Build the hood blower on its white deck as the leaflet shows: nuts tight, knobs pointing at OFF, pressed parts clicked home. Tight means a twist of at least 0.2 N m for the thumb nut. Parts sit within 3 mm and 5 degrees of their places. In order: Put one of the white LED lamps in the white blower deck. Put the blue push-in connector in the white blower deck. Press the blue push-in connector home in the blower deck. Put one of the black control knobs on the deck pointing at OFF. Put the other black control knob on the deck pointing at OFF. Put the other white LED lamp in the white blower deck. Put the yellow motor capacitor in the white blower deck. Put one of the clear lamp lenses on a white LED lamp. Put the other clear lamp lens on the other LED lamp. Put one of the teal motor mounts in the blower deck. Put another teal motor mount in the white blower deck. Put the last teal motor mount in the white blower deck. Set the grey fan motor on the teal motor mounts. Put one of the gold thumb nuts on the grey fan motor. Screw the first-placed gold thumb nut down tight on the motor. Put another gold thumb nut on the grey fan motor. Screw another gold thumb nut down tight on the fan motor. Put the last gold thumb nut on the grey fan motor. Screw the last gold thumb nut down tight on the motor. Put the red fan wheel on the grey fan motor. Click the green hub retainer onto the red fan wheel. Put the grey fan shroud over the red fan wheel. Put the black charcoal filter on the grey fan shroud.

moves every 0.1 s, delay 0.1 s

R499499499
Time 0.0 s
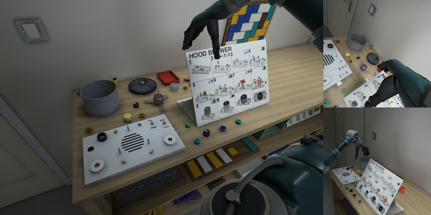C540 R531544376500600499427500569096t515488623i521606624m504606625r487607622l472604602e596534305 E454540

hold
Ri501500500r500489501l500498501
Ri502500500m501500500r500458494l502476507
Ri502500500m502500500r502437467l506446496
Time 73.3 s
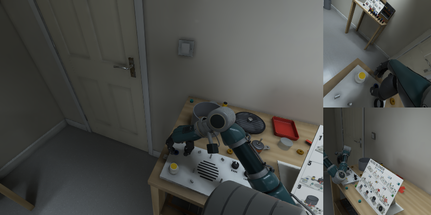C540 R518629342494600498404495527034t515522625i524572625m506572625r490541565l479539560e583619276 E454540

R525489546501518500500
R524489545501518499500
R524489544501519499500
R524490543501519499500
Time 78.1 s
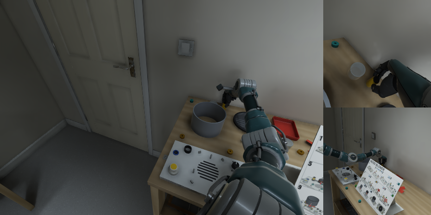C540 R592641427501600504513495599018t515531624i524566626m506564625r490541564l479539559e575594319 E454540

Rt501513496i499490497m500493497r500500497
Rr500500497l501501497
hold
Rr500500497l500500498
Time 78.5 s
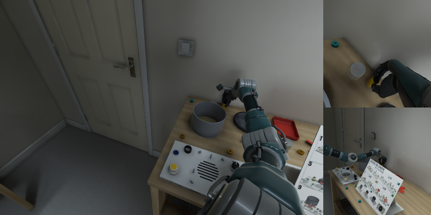C540 R592641427501600504513495599017t515532624i524565625m507563624r490541561l479540555e575594319 E454540

Rl500500498
hold
Rr500501498l500501498
R499498497
hold
Rm499494499r499501499l500501499
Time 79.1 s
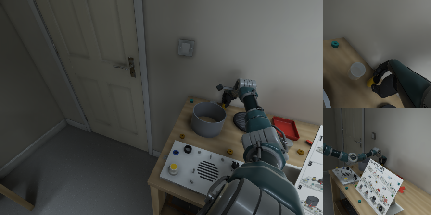C540 R592641427501600504513495599017t515532624i524565625m507563624r490541557l479541552e575594319 E454540

hold
R499496497
R497482495500499500500m500495498r500501499
R494467492500498500500
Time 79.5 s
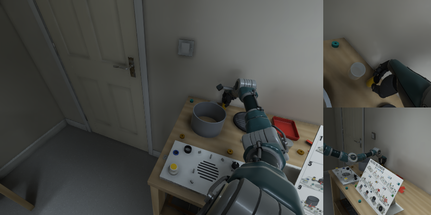C540 R592641427501600504513495599017t515532624i524565625m506563625r490542557l478542551e575594319 E454540

R488458484501496500500
R482456475501494500500
R478458470500494501500
R475461469500493501500
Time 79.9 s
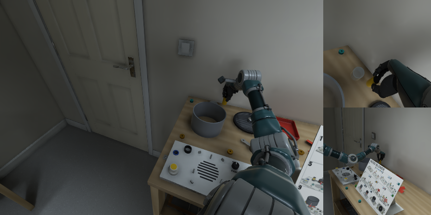C540 R587625422501600506507494600017t515532624i524565625m506563625r490543556l478542551e580595314 E454540

R472466466500493501500
R470471463499493501500
R468478461499492501500
R466485460500492501500e503513483
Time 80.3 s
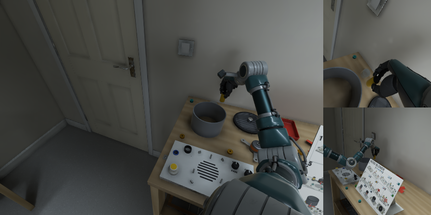C540 R576610408499600506498494600017t515532624i524565625m506563625r490543556l478542551e583600307 E454540

R465492458500492501500
R465496457499492501500
R465500457499492501500
R464504458499492501500
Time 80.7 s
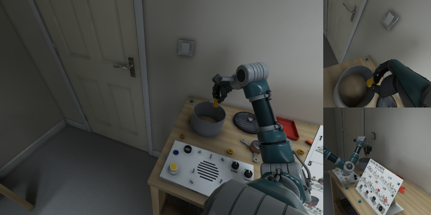C540 R562606391498600507486493599017t515532624i524565625m506563625r490543556l478542551e584606299 E454540

R464509459499492501500
R465514460499492501500
R466520461500492501500
R468525463500492501500
